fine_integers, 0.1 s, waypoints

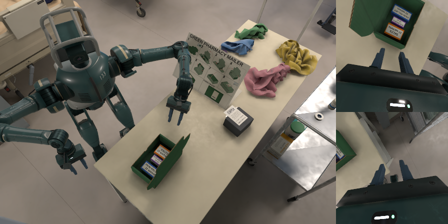R 459 -244 175, 31 -1 -95, -4 -100 -1, 40. L 492 252 170, 30 -45 -84, -85 -53 -1, 40. Base. Camera 983 -121 1248, -44 30 -85, 56 83 0
45924,-24380,17488,-31007,664,-5003,4021,49187,25185,17047,24342,-13505,7274,3968,0,0,0

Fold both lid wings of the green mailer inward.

45927,-24352,17494,-31000,662,-5001,4021,51392,23090,17047,23312,-14757,7085,3968,606,-3281,1018
